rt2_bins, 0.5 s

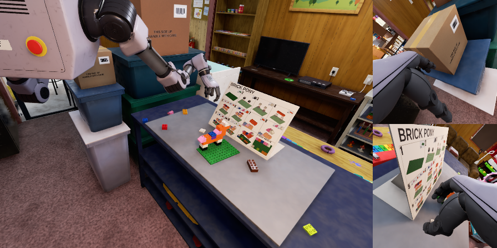R 437 -605 194, 0 0 -100, -75 -66 0, 57, tips 15 11 124, 24 83 125, 5 83 125, -11 40 66, -27 38 59. L 471 275 353, 0 0 -100, -100 0 0, 96, tips 15 12 123, 26 -105 124, 5 -106 125, -16 -106 122, -40 -102 103. Base. Camera -582 -412 642, 84 -4 -53, -2 -100 5

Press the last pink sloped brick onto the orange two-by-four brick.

0 128 128 128 128 128 128 101 128 128 128 128 128 128 128 128 128 128 128 128 128 128 128 128 128 128 128 128 128 0 128 128 128 128 128 128 128 128 128 128 128 128 128 128 128 131 127 130
